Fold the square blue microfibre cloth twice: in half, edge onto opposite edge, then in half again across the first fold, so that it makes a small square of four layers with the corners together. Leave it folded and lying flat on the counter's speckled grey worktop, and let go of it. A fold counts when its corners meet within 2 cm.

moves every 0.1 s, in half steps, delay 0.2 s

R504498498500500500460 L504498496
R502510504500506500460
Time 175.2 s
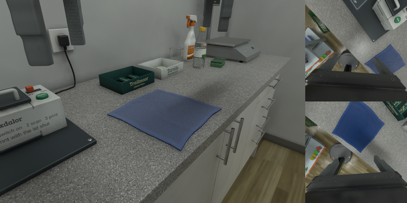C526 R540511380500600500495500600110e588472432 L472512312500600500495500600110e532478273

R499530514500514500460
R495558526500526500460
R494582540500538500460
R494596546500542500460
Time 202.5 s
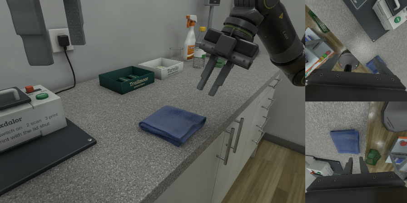C526 R531544352460590486575524438020e609536382 L472513312500600500495501600110e532477273

R502498496500500500540
R502498498500500500540
R502498498500500500540
R502500498500500500540
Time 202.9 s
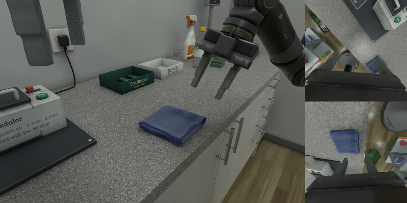C526 R531544352460590486575524438060e609536382 L472512312500600500495501600110e532477273

R502498498500500500538
hold
hold
hold
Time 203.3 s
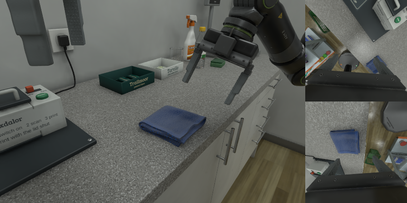C526 R531544352460591486575524438110e609536382 L472513312500600500495501600110e532477273

hold
hold
hold
hold
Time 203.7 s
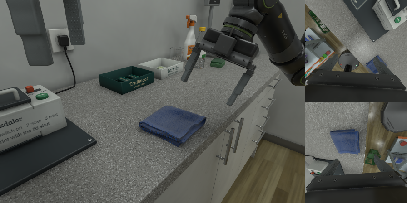C526 R531544352460591486575524438110e609536382 L472512312500600500495501600110e532477273

hold
hold
hold
hold
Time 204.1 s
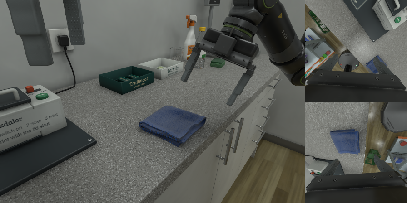C526 R531544352460590486575524438110e609536382 L472512312500600500495501600110e532477273

done
